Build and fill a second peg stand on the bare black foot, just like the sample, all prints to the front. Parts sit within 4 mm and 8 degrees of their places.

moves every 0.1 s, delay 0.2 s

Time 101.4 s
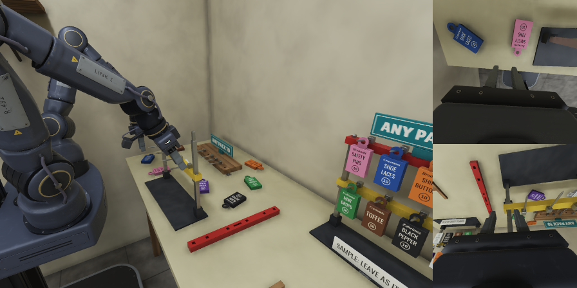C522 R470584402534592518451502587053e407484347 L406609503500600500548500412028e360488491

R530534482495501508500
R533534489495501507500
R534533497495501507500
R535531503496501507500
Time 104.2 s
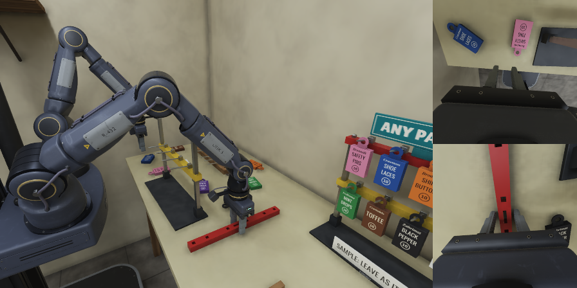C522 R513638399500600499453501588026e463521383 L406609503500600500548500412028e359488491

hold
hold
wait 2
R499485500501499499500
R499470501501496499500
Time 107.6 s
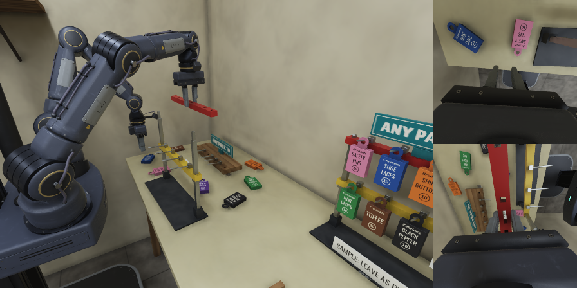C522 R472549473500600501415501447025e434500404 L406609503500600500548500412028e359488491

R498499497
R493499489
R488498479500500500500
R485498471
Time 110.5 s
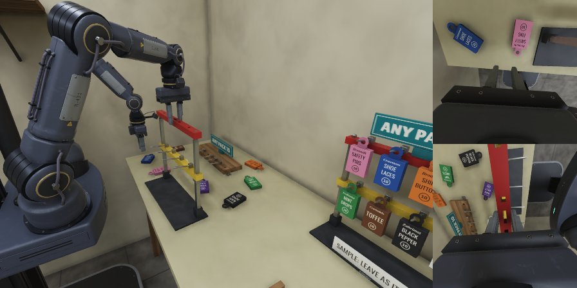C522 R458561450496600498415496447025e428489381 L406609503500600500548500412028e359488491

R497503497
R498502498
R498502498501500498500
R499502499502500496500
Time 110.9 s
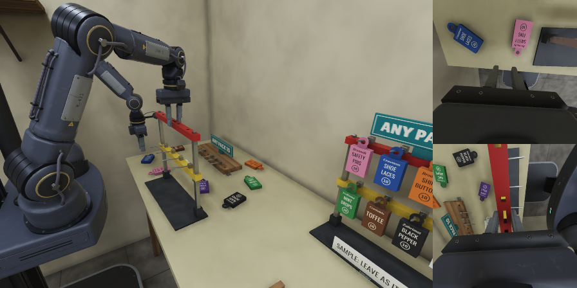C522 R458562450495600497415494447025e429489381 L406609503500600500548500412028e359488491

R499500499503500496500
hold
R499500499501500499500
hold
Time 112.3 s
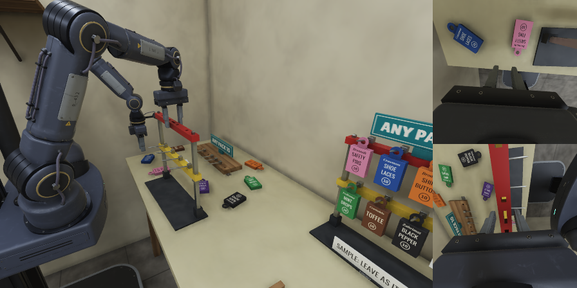C522 R457563450500600500415500447040e427488379 L406609503500600500548500412028e359488491

R500486499
R500472497
R499467486500499501500
R499469473499497501500
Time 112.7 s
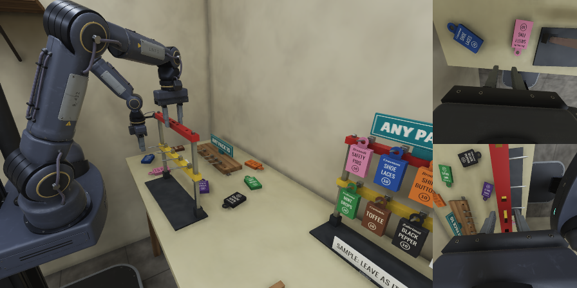C522 R458559450500600500415500447040e426487378 L406609503500600500548500412028e359488491

R501480460498497501500
R503491450498497501500
R505501447499498502500
R507506447499498502500
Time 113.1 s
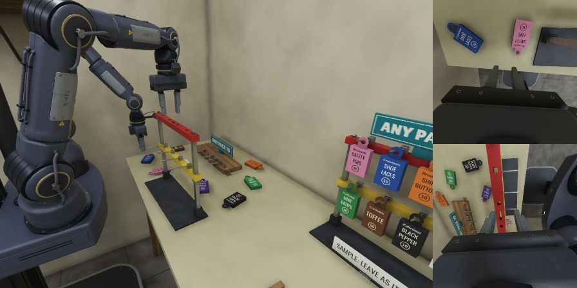C522 R458548436499600499417498444040e421485366 L406609503500600500548500412028e359488491

R509509448498498501500
R510511449
R510513450499499500500
R511514451
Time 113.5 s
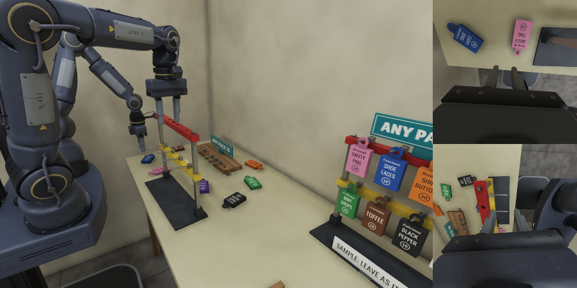C522 R461551413497600497419496442040e414484353 L406609503500600500548500412028e359488491

R512515451499499500500
R512517451
R512518451500500500500
R513519451
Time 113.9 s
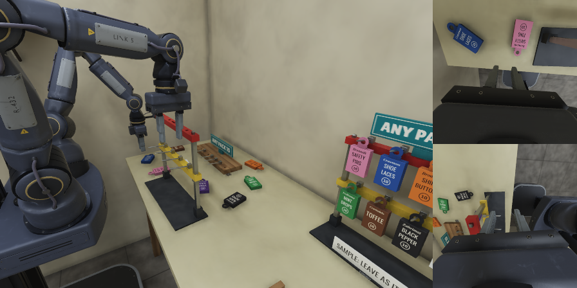C522 R467559389497600496420495440040e407484346 L406609503500600500548500412028e359488491

R512521452500501499500
R512522453500501499500
R511521454500502499500
R510522454501502499500
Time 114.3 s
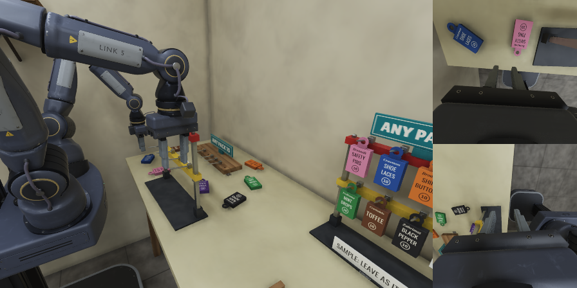C522 R471567371497600497419496441040e404484344 L406609503500600500548500412028e359488491

R509522454501502498500
R509523454501502498500
R508522453501503498500
R507520453501503498500
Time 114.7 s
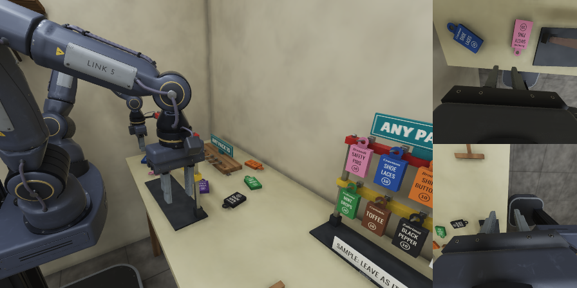C522 R476578348498600499417498444040e407484345 L406609503500600500548500412028e359488491

R505515461
R504510470500502499500
R501505483
hold
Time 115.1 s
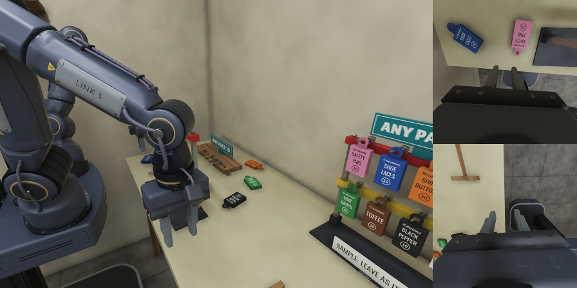C522 R479586331500600500415500447040e414486346 L406609503500600500548500412028e359488491

R499499500
hold
hold
hold
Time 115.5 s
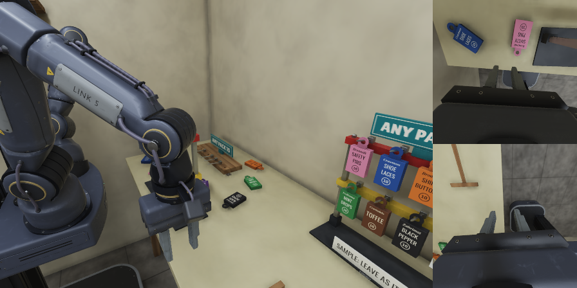C522 R479586329500600500415500447040e414486346 L406609503500600500548500412028e359488491

R499499501
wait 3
B504501500
B514504500
B528509500
R501500503 B541513499
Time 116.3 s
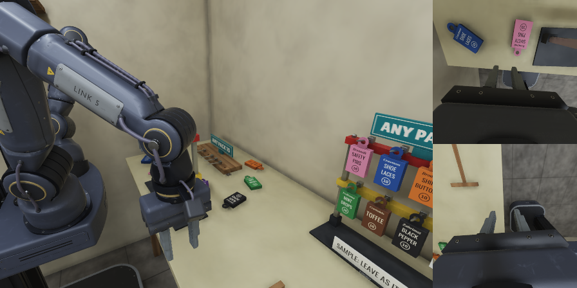C522 R479586330500600500415500447040e416486347 L406608504500600500548500412028e361488493

B549516499
B553517499
B552516499
B546514499
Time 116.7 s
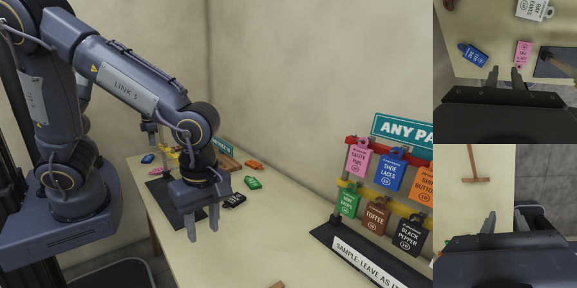C522 R495586347500600500415500447040e430486363 L422609520500600500548500412028e376488508

B536512500
B523508500
hold
hold
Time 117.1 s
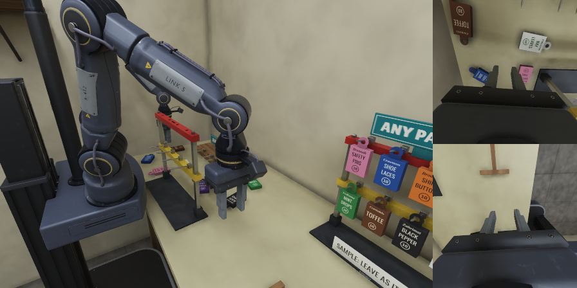C522 R506586358500600500415500447040e441486375 L434609532500600500548500412028e387488520

hold
hold
hold
hold
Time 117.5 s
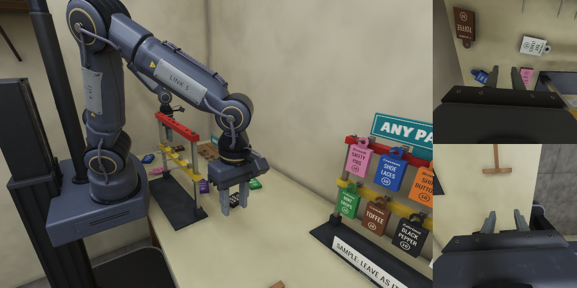C522 R506586359500600500415500447040e442486375 L434609532500600500548500412028e388488520

hold
L514503504500500499500
L530507509500501499506
L542510512499501499500
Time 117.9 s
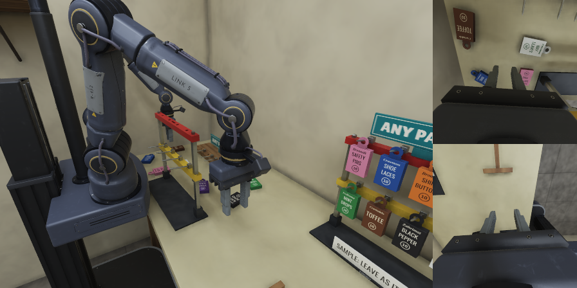C522 R506586359500600500415500447040e442486375 L435609533500600500548500412028e390489521

L547509514
L549505516500500498500
L551503518
L549504519501500499500
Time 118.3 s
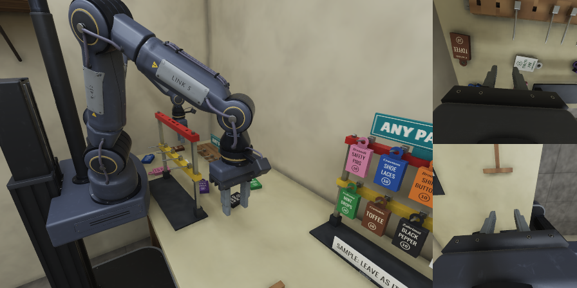C522 R507586359500600500415500447040e442486375 L454613538501600499547498412034e405496525

L546507519
L533514514501499500500
L520519509502499500500
L508514505
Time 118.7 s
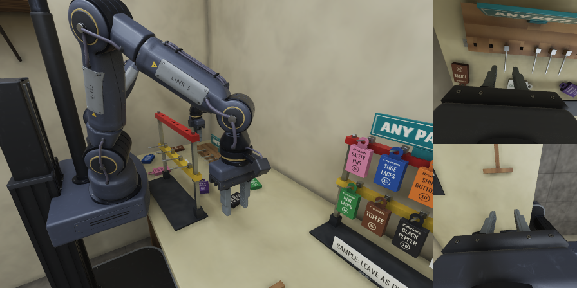C522 R507586359500600500415500447040e442486375 L477617546502600500548499412034e419507527

hold
hold
hold
hold
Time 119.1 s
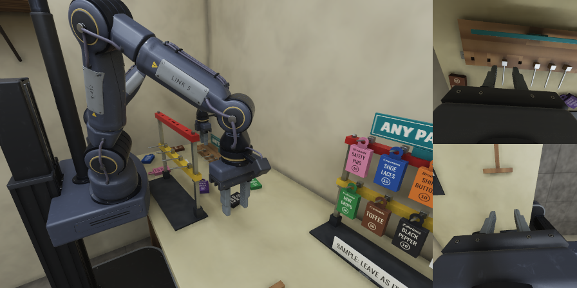C522 R506586359500600500415500447040e442486375 L479620547502600501548500412034e422510528

hold
hold
L498499501
hold
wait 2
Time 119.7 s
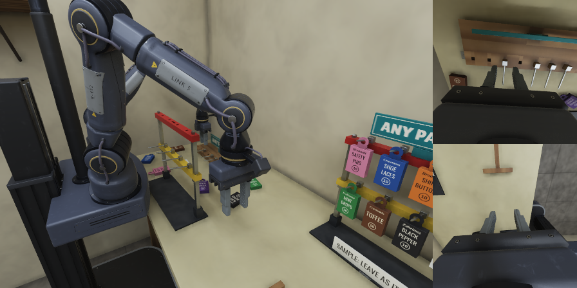C522 R506586359500600500415500447040e442486375 L479620548502600501548500412034e422510528

L500511500
L500523500
L500528501
L500524501
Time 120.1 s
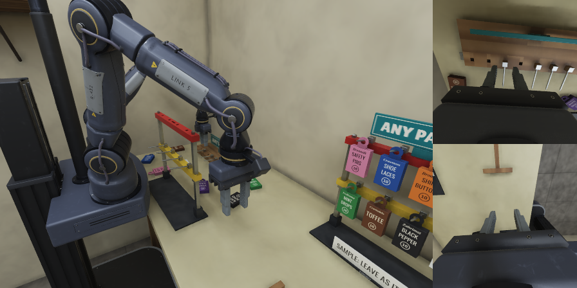C522 R506586359500600500415500447040e442486375 L479627548502600501548500412034e424513528

L499515500
hold
hold
L499499500500499500466
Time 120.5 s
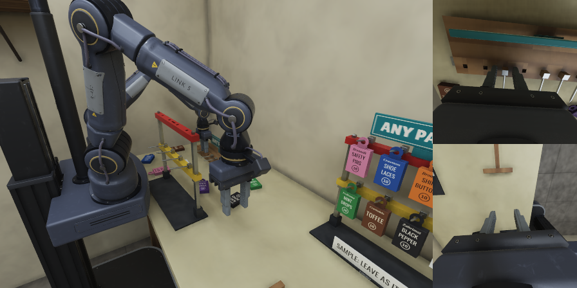C522 R506586359500600500415500447040e442486375 L479632548502600501548500412034e427517529

L499499500
hold
hold
hold
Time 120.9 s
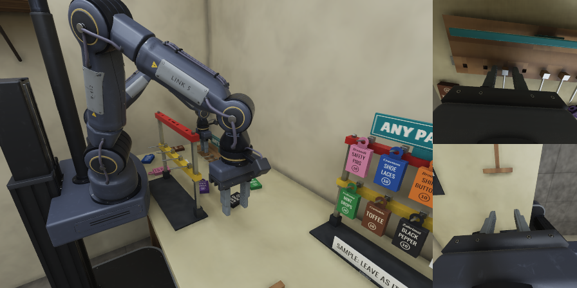C522 R506586359500600500415500447040e442486375 L479632548502600501549500413015e427517529

hold
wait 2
L499485500
L498470499
L495459495
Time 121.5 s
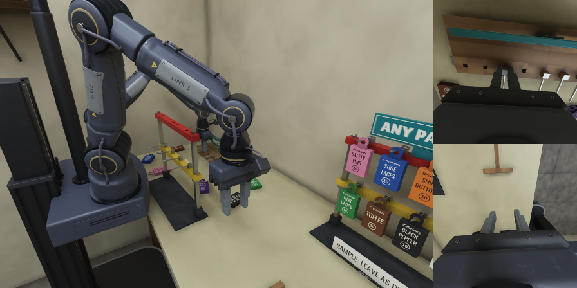C522 R507586359500600500415500447040e442486375 L479630548502600501549500413013e426515529

L492454491
L489452485
L487451479499499500500
L486451475
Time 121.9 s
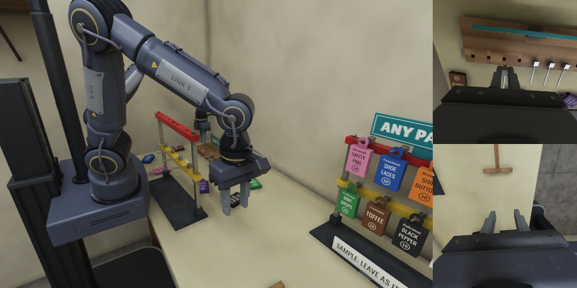C522 R506586359500600500415500447040e442486375 L476611544502600501549500413013e417503524

L485454474500499501500
L485455472500499501500
L486455469
L486456467499499501500
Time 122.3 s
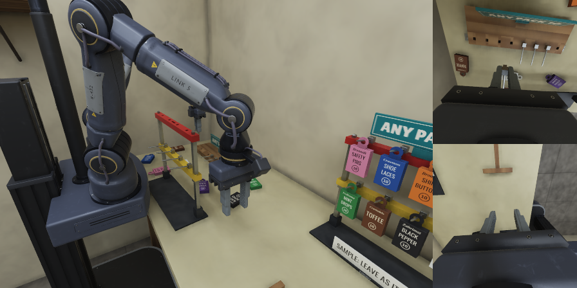C522 R506586359500600500415500447040e442486375 L470591532502600501550500413013e403492517

L485457466
L485459465
L486461464499499500500
L485462463
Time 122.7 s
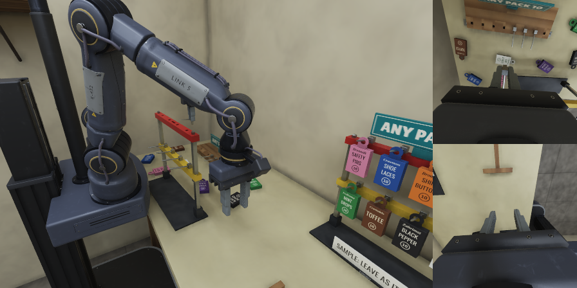C522 R506586359500600500415500447040e442486375 L464572518501600501551500414013e390485512

L484463462500499501500
L484465460
L483467459
L481469458
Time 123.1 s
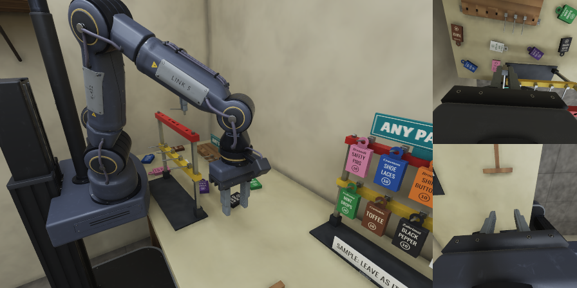C522 R506586359500600500415500447040e442486375 L457556501501600501552500415013e380482509

L479473457
L476481455499499500500
L474492457
L480507469
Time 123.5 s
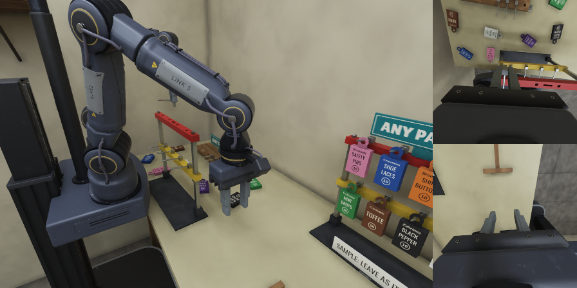C522 R506586359500600500415500447040e442486375 L450546485501600501552500415013e373481507

L488519484
L495516494
L498505499
hold
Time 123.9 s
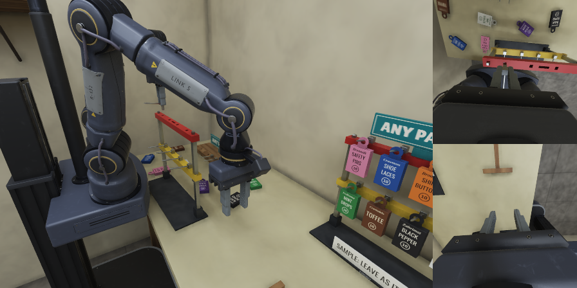C522 R506586359500600500415500447040e442486375 L442550473501600500553500415013e372481507

hold
L499500501500500501500
L498503501
L498505501499500501500
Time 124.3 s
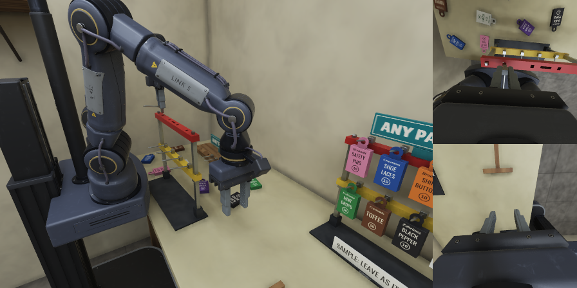C522 R506586359500600500415500447040e442486375 L443550474500600500553500415013e372481507

L498505501499500501500
L499505500
L499505500
L498505500
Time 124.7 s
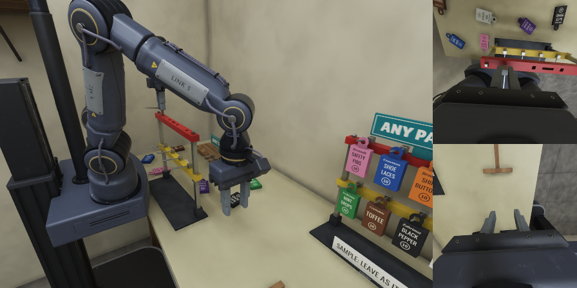C522 R506586359500600500415500447040e442486375 L442553474499600499553500415013e373481506

L498505500
L499505500
L499505501
L498504501
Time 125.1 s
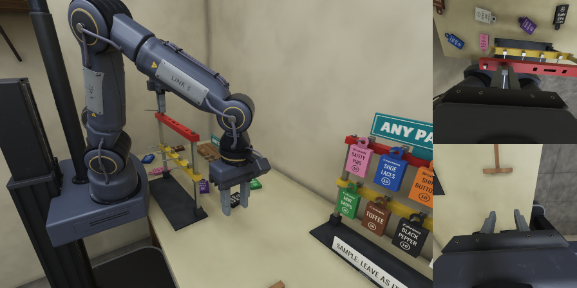C522 R506586359500600500415500447040e442486375 L442555474499600499553500415013e373481506

L498504500
L499505500
L499504500
hold
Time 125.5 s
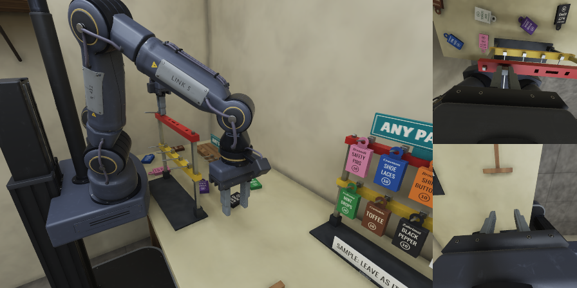C522 R506586359500600500415500447040e442486375 L442558474499600499553500415013e374481506

L498499500
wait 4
L499500501
L499500501500500500515
hold
hold
hold
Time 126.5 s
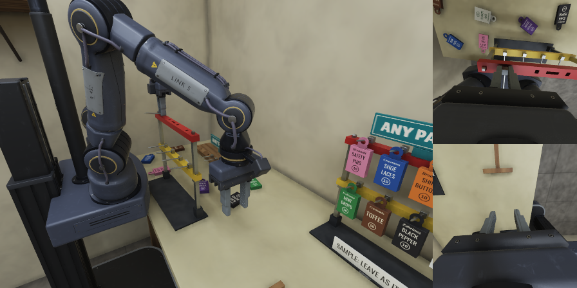C522 R506586359500600500415500447040e442486375 L442558474499600499553500415026e374481506

hold
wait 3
L498486500
L500474502
L507475507
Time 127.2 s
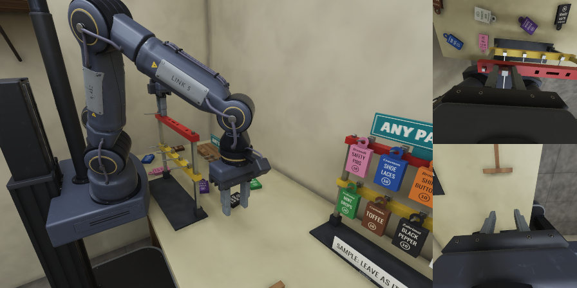C522 R507586359500600500415500447040e442486375 L442554474499600499553500415028e373481506

L515486514499500500506
L522506522
L526524527499499500500
L526533528
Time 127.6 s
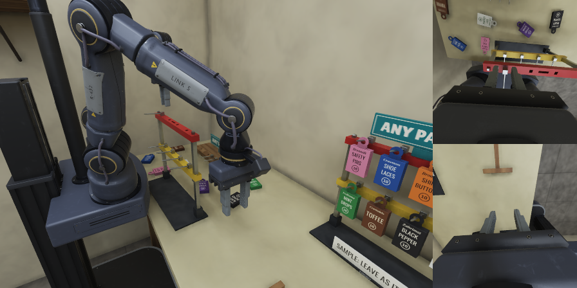C522 R506586359500600500415500447040e442486375 L451552481498600498553499415028e376481506

L524536528499500500500
L523537527
L523538528500501499500
L522537528
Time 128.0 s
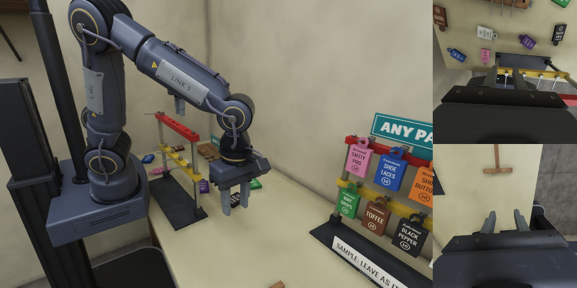C522 R507586359500600500415500447040e442486375 L462568493498600497553498415034e389483507

L522537529
L522538530501501498500
L521536529
L521536529501501498500
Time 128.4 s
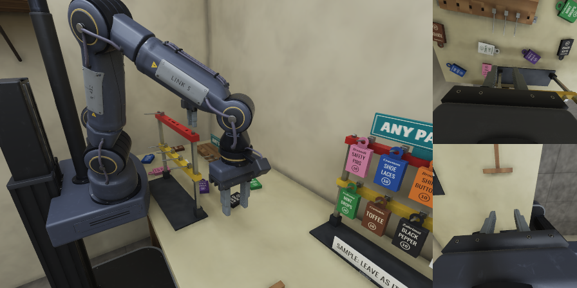C522 R507586359500600500415500447040e442486375 L473585505499600497552498415034e402488509

L521536530
L521537531501502499500
L521537530502502498500
L520539529502502498500
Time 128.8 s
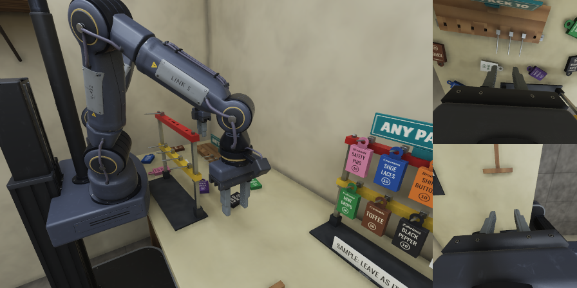C522 R506586359500600500415500447040e442486375 L481599516500600498550499414034e416497514

L517539526
L511534517501501499500
L506528509502501498500
L502515504
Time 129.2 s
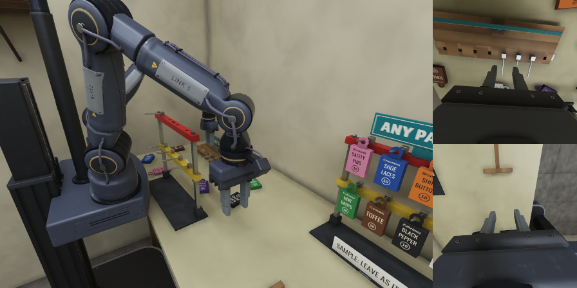C522 R507586359500600500415500447040e442486375 L489618527501600500548500412034e427509519

hold
L499499500500500500500
hold
hold
L499511500
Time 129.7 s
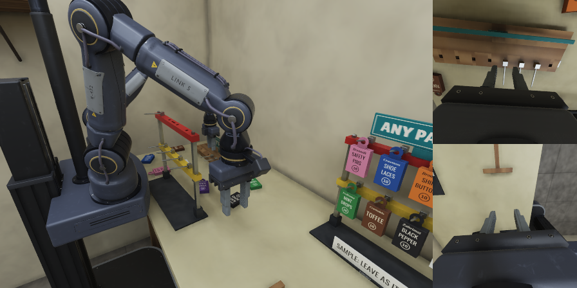C522 R506586359500600500415500447040e442486375 L490620528502600501548500412034e429511519

L499523500
L499528501
L499525501
L499514500
